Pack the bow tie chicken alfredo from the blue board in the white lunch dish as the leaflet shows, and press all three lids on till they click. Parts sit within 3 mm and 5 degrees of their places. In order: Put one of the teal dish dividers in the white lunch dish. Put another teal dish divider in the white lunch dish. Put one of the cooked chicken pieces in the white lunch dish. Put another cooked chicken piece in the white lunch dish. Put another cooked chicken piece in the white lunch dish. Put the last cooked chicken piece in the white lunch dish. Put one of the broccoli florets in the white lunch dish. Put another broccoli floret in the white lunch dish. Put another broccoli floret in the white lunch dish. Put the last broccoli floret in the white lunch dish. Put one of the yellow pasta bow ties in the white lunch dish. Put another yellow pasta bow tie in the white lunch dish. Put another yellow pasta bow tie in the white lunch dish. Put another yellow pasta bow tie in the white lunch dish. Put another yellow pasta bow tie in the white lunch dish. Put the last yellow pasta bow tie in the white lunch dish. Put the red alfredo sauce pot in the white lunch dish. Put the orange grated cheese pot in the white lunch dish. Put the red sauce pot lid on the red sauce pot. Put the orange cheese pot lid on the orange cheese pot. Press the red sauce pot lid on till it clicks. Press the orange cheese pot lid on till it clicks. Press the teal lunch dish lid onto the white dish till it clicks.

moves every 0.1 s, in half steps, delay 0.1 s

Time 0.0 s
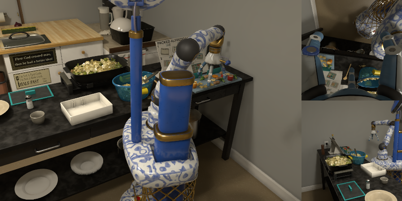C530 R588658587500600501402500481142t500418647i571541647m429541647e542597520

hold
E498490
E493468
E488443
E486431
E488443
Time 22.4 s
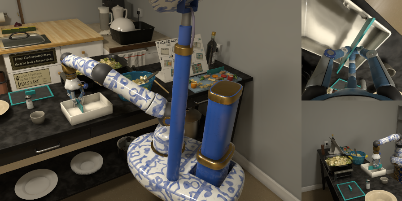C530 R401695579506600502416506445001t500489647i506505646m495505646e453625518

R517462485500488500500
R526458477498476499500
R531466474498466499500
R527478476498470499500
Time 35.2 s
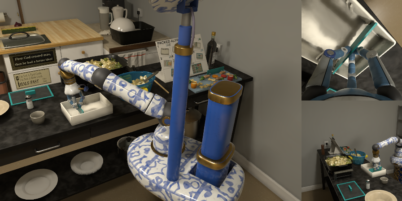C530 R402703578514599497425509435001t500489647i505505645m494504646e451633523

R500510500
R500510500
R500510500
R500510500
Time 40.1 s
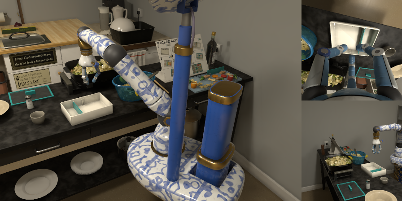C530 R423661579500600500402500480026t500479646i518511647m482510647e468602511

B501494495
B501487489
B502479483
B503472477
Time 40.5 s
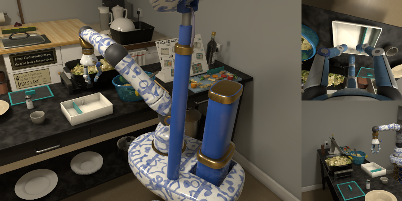C530 R427662584500600500402500482026t500479646i518511647m482510647e471602518

B503466471
B503459466
B503454461
B504448457
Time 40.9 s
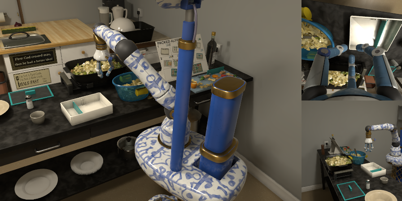C530 R444661607500600500400500490026t500479646i518511647m482510647e484602538

B504443452
B504439450
B504435446
B504434445
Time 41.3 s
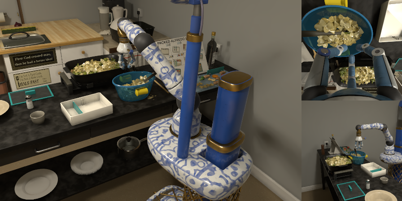C530 R476662639500600500400500505026t500479646i518511647m482510647e506602567

B504431443
B504429442
B504429441
B504431442
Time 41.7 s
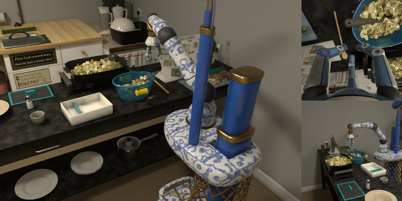C530 R520662672500600499402500521026t500479646i518511647m482510647e537602595

B504431442
B504433445
B504436447
B504439450
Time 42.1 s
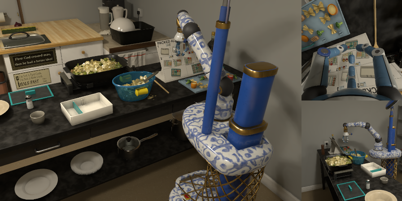C530 R567662696500600500407500537026t500479646i518511647m482510647e571602617

B503444453
B503448457
B503453461
B504460467
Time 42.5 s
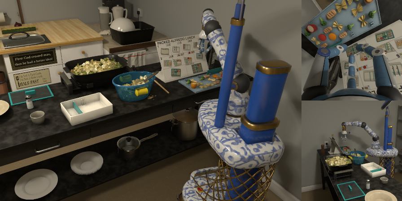C530 R609661709500600500413500550026t500479646i518511647m482510647e601602630

B503467472
B502473477
B502479483
B502487490
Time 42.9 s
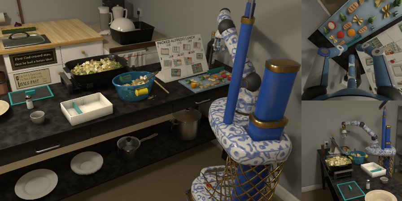C530 R633661714499600500417500556026t500479646i518511647m482510647e617602635

B501495495
hold
hold
hold
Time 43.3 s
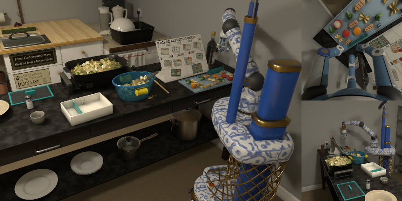C530 R637661715500600500418500557026t500479646i518511647m482510647e619602636

R500532516500510500500
R497564535500522500500
R496588547500532500500
R497592549502538500500
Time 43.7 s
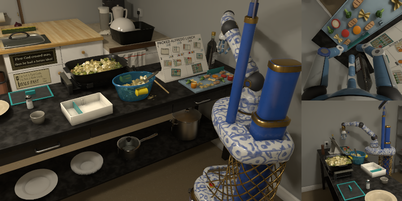C530 R636670720500600499425500566026t500479646i518511647m482510647e618609642

R497594549502540498500
R497594549502538498500e497570549
R497576541502528500500e499560538
R500552526502518500500
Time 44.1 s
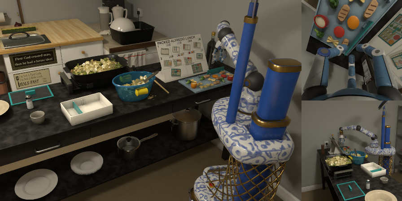C530 R636690730500600499445501583026t500479646i518511647m482510647e618622652

R500526514
hold
hold
hold
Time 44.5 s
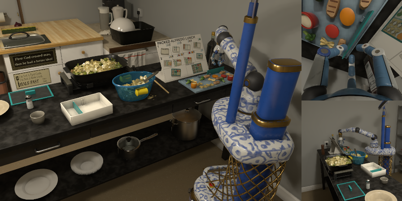C530 R635695733500600500450501586026t500479646i518511647m482510647e618625653

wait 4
R502498500
hold
hold
hold
R493522495
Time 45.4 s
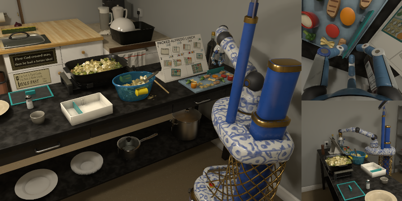C530 R636695733500600500449500586026t500479646i518511647m482510647e618625653

R486540490
R487542492
R494530497
R500522498
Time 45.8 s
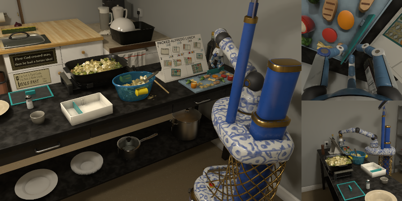C530 R633702731500600500450500586026t500479646i518511647m482510647e615626653

R500516500
R500510500
hold
hold
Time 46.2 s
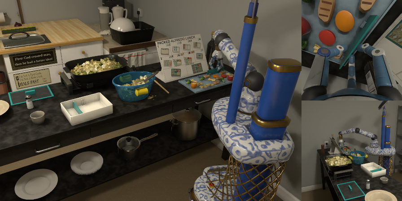C530 R633705731500600500449500586026t500479646i518511647m482510647e615627653

hold
Rt500504500i496497500m505497500
hold
Rt500504500i496497500m505497500
Rt500504500i495497500m505497500
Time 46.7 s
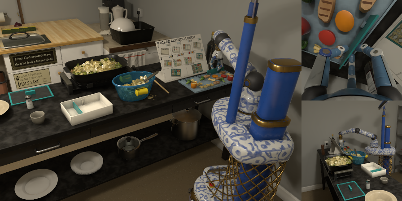C530 R633705731500600500449500586018t500483646i515508647m486508647e615627653

Rt500504500i495498500m505497500
Rt500504501i495497500m505497500
Rt500504500i495497499m506497499
Rt500505500i495497499m506497499
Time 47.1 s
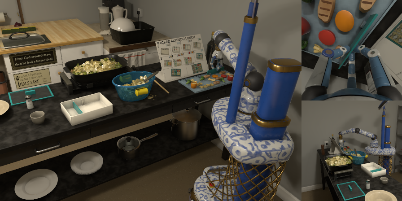C530 R633705731500600500449500586007t500487647i510506647m491506647e615627653

Ri495497499m506496499
Rt500500499
Rt500503498i498498498m503497497
Rt500507497i494495496m507495495
Rt500510495i490493493m511493492
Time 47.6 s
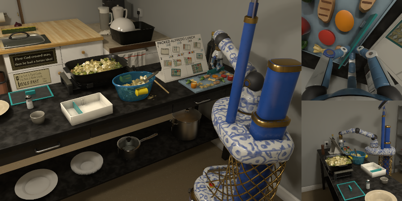C530 R633705731500600500450500586002t500489647i507505646m494505647e615627653

Rt500511495i489493493m512492492
Rt500510495
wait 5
R500466498
R499434494
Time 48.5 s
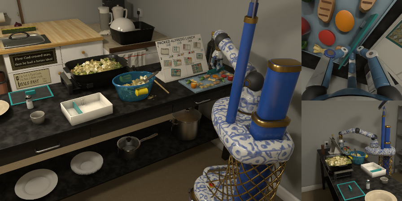C530 R633703731500600500449500586002t500489647i507505646m495505646e615626653

R499414478500498502500e496456474
R499414462500492502500e489446461
R497416446500480500500
R497422436498468500500
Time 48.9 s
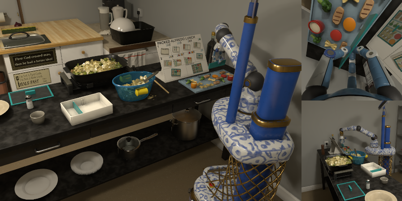C530 R633685724500600501444499583002t500489647i507505646m495505646e614614645

R497428434498462500500
R497428434498458500500
R497428434498458498500
R497432436498462498500e506448439
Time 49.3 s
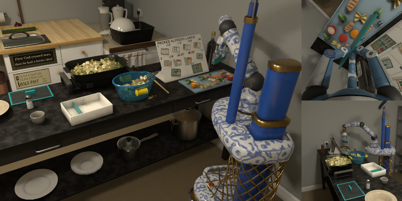C530 R633670710500600501423499563002t500489647i507505646m495505646e615600631

R499446450498472500500e505462451
R497464466498482500500
R500482484
hold
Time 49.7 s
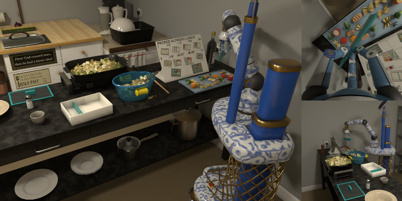C530 R633661702500600501414499551002t500489647i507505646m495505646e616593622

hold
hold
hold
B500501501
B500504505
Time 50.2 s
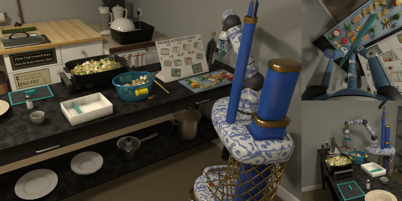C530 R633661702500600500414500552002t500489647i507505646m495505646e616594623

B499510510
B499515515
B499521521
B498525526
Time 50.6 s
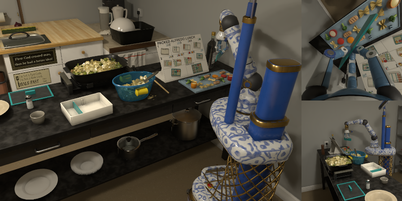C530 R623661701500600500413500549002t500489647i507505646m495505646e607594620

R498500498 B497530531
B497535536
B497539540
B496543544
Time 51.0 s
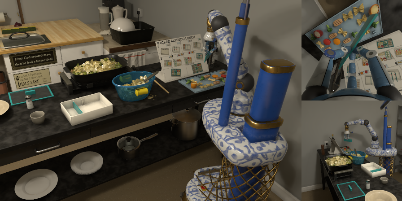C530 R598661695500600500408500540002t500489647i507505646m495505646e588593613

B495546547
B495548550
B495551552
B495553554
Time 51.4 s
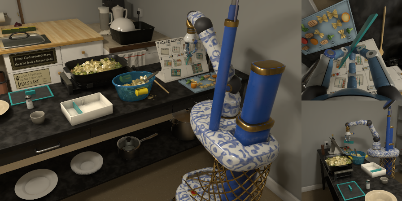C530 R561661682500600500404500527002t500489647i507505646m495505646e563593598

B495553555
B494554556
B494555557
B494554556
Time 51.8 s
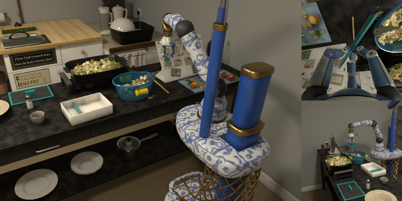C530 R516661657500600500400500508002t500489647i507505646m495505646e536593578

B495553555
B495552554
B495551552
B495548549
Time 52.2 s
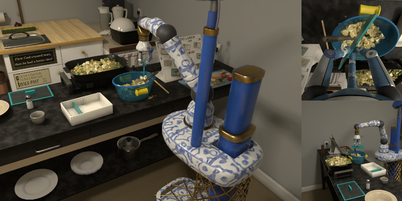C530 R486662633500600500400500494002t500490647i507505646m495505646e515593555

B496545546
B496542543
B496538539
B497533534
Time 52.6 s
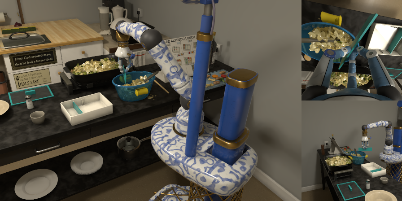C530 R461662606500600500402500481002t500490647i507505646m495505646e500593534

B498529529
B498524525
B498519520
B499514514
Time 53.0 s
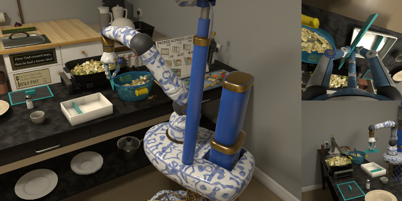C530 R447661588500600500404500473002t500490647i507505646m495505646e493593520

B500508508
hold
hold
hold
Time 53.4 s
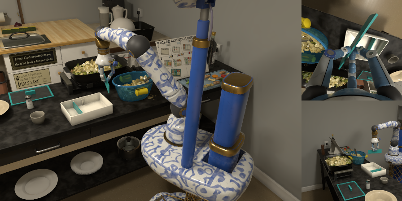C530 R444661583500600500404500471002t500489647i507505646m495505646e491593518

hold
R479518503501490498500
R455540507500480497500
R437554510501470496500
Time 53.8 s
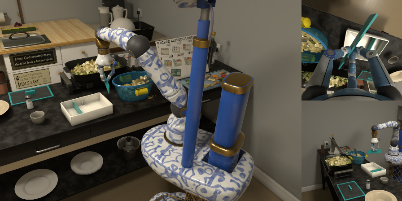C530 R441664584501600500406501466002t500489647i507505646m495505646e487597519

R433558511504464495500
R431558510504458495500
R431560510503456497500
R431560510504460498500
